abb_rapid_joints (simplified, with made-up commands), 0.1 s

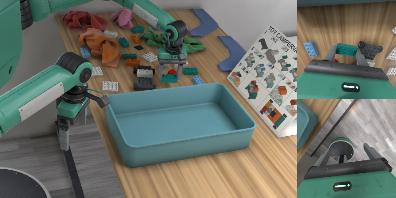R joints 104 48 -88 115 -76 98 -113, 505 -204 226, 0 0 -100, 0 -100 0, 110. L joints 101 58 -111 83 -83 78 136, 641 453 68, 0 0 -100, -92 -38 0, 62. Torso joints 572. Base. Camera 891 -1080 1025, -17 80 -57, 96 27 10
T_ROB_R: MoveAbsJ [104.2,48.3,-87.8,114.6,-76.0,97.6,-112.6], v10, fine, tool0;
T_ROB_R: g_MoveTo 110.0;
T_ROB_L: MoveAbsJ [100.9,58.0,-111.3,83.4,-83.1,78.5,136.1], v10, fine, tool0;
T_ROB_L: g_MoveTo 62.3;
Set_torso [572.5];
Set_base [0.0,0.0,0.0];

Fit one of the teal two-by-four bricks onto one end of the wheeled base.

T_ROB_R: MoveAbsJ [104.4,48.3,-87.7,114.4,-75.8,97.8,-112.7], v10, fine, tool0;
T_ROB_L: MoveAbsJ [103.4,62.9,-112.8,95.7,-84.5,78.5,140.9], v500, fine, tool0;
T_ROB_L: g_MoveTo 52.3;
Set_torso [570.2];
